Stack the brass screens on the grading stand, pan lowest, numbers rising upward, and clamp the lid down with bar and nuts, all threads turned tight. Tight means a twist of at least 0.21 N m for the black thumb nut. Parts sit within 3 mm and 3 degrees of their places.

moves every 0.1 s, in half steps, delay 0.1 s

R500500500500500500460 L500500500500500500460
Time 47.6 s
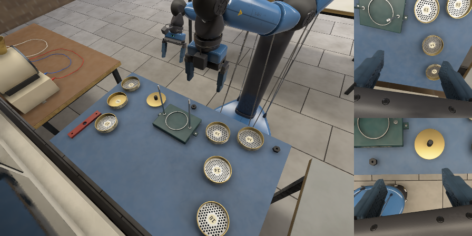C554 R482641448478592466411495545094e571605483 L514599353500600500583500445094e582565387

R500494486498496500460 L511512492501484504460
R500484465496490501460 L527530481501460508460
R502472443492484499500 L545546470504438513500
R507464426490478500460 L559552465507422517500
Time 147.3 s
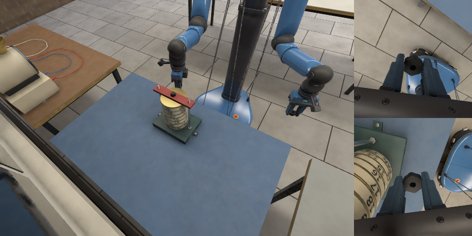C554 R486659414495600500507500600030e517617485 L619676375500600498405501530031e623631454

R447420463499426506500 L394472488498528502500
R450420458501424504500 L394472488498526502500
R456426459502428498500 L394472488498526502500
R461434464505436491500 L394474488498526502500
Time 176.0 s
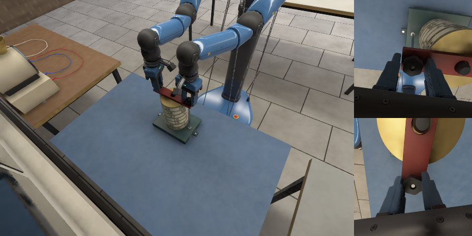C554 R467642397500600500469500405030e503595467 L501642372500600500422500562042e564590422

L500500500500416500500
L500500502500398500500
L500500502500394500500
L500500500500394500500
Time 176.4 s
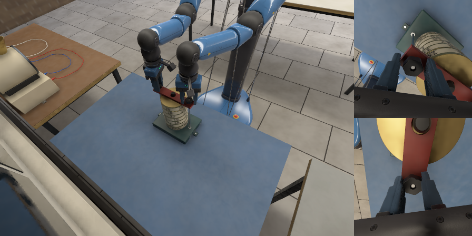C554 R467642397500600500469500405030e503595467 L501642372500600500400500505042e564590422

L500498500500394500500
L500498500500394500500
L500500500500394500500
L500500500500394500500
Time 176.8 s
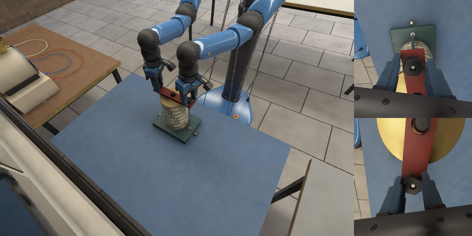C554 R467642397500600500469500405030e503595467 L501642372500600500435500424042e564590422

L500500502500396500500
L500500502500394500500
L500500500500394500500
L500498500502396500500
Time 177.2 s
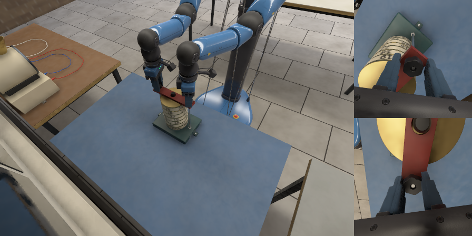C554 R467642397500600500469500405030e503595467 L501642372500600500510500400042e564590422

L500498500502394500500
L500498500500394500500
L500500502500394500500
L500500502500394500500
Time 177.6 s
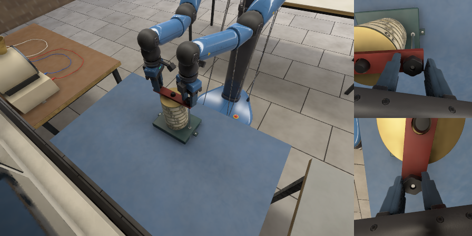C554 R467642397500600500469500405030e503595467 L501642372500600500579500438042e564590422

L500500500500396500500
L498500500500396500500
L500498500500394500500
L500498500500394500500
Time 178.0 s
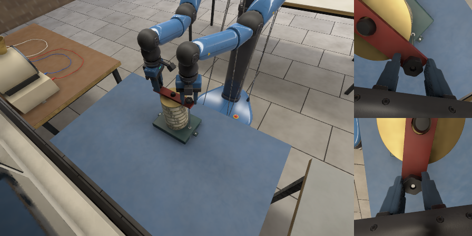C554 R467642397500600500469500405030e503595467 L501642372500600500599500513042e563590422

L500500500500394500500
L498500500500394500500
R498498498 L495500497501390496500
L497498492506380491500
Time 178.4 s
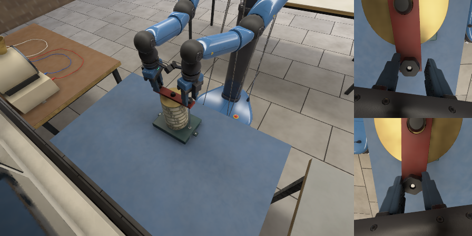C554 R467642397506600506460508409031e500590465 L502642374494600498573506569043e566594424

R499508504498500500500 L496494503500498500460
L497496507504500499460
L505504505511496492460
L505500503507494493462
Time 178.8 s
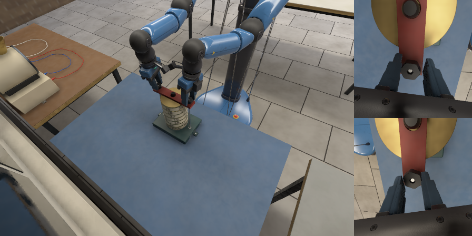C554 R466639397508599510456512411030e498585462 L500642374491600496571509570037e568598426

hold
R498514502498496502518 L509502506503498495517
hold
R498514502
hold
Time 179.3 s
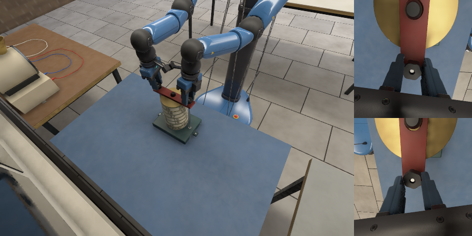C554 R466639397507599508457511410030e499587463 L500642373491600496570509571031e567596425

hold
hold
R502498500498500502500 L502498502502500498500
R500500500498510502500 L500500500500508498500
